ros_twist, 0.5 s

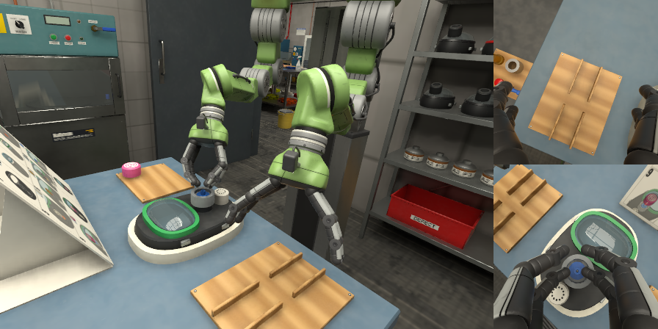R 529 136 126, 36 38 -85, 72 -70 -1, 15, tips 18 -16 147, 18 15 147, -18 16 147, -18 -16 146. L 537 418 146, 41 20 -89, 43 -90 0, 126, tips 18 90 136, 18 -90 137, -18 -90 136, -18 90 137. Base. Camera 819 675 435, -57 -72 -39, -80 59 6

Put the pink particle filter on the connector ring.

right_twist: {linear: {x: 0.010, y: -0.046, z: 0.016}, angular: {x: -0.15, y: -0.05, z: 0.24}}
right_gripper: {position: 0.028}
right_thumb: {thumb_x: 0.000, thumb_y: -0.017, thumb_z: 0.000}
right_index: {index_x: 0.000, index_y: 0.016, index_z: 0.000}
right_middle: {middle_x: 0.000, middle_y: 0.017, middle_z: 0.001}
right_ring: {ring_x: 0.000, ring_y: -0.015, ring_z: 0.000}
left_twist: {linear: {x: 0.000, y: 0.000, z: 0.000}, angular: {x: 0.00, y: 0.00, z: 0.00}}
left_gripper: {position: 0.126}
left_thumb: {thumb_x: 0.000, thumb_y: 0.000, thumb_z: 0.000}
left_index: {index_x: 0.000, index_y: 0.000, index_z: 0.000}
left_middle: {middle_x: 0.000, middle_y: 0.000, middle_z: 0.000}
left_ring: {ring_x: 0.000, ring_y: 0.000, ring_z: 0.000}
cmd_vel: {linear: {x: 0.000, y: 0.000}, angular: {z: 0.000}}
